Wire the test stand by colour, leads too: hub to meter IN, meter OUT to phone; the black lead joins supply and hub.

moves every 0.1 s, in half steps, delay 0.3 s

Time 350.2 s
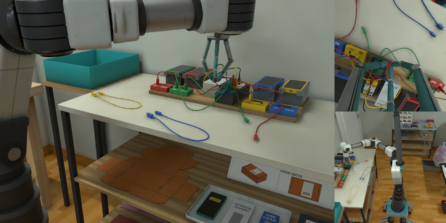C521 R543576519499600500419500559003t500488699i504504699m496504698e534509427

hold
hold
hold
hold
hold
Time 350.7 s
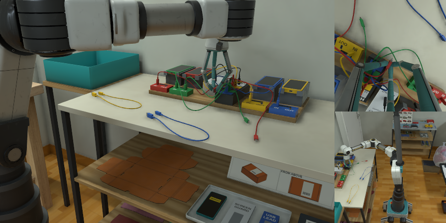C521 R543581519500600500416500554003t500488699i505504699m496504698e535510427

hold
R495508498499500498500
R495520498
R495528498i482485490m517484490
R497528499
R498524501
R500526504i480488490m519488490
R505526509
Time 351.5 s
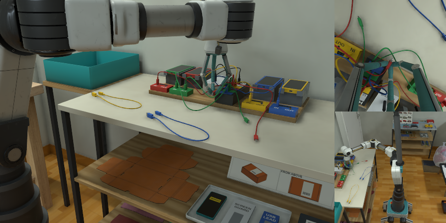C521 R543585519500600500416500554003t500487699i505504698m496504698e534512427

R506522511
R505512509m517487491
hold
hold
R499498503
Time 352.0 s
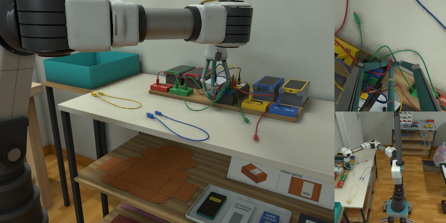C521 R543591520500600500416500554003t500488698i505504699m498504697e534515428

hold
hold
R500498504
hold
R501496506
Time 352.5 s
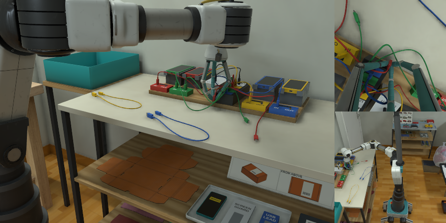C521 R543591520500600500416500554003t500488698i505504699m498504697e534515429

hold
hold
hold
hold
hold
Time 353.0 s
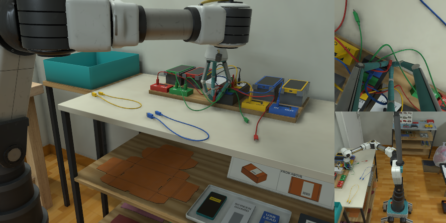C521 R543591521500600499416500554003t500488698i505504699m498504697e534515429

R498496501t500525490i470482483m526482485
R497496499t500529488i466479480m530479482
Rt500529487i466479479m531479481
R497494499
R494478492
R488458486
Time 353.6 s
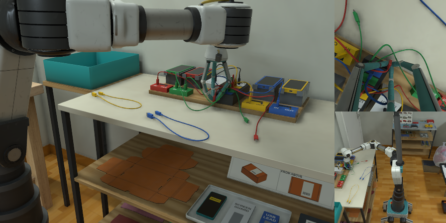C521 R543591520500600500416500554003t500488698i505504699m499504697e534515429

R489430483
R489408488e503460492
R493382495502500499500e500448500
R487370505504500498500e496444505
R460390528508500494500e490456519
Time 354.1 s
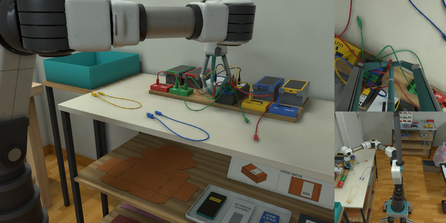C521 R542584519500600500416500554003t500489698i506504699m499505697e535513426

R428424556511500492500e482468534
R399464580515500490500
R387490591515500490500
R383506595515500490500
R379514597516500492500
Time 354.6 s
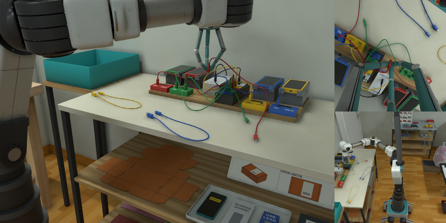C521 R532561527505600507416500554003t500489698i506504699m499505697e532501431

R379514597518500491500e452508577
R383518595518500491500e449510574
R393528585518500491500e450514569
R409542572514500493500
R440554545511500494500
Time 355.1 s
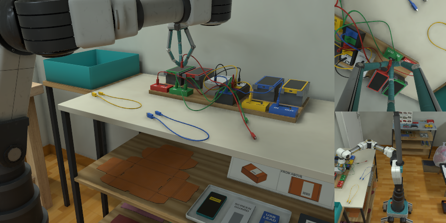C521 R510563548512598517416501554003t500489698i506504699m499505697e525503445

R468552521509500495500
R489538506
R496518500
hold
hold
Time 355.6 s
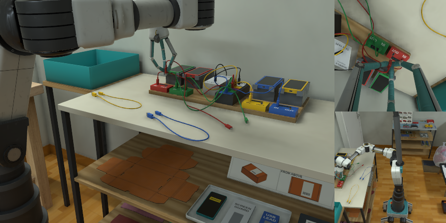C521 R496574561517595525416501554003t500489698i506504699m499505697e517509456

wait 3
R496512500501510502500
R495528503504520503500
R495538503504526503500
R495536503505524502500
R496530502503516501500
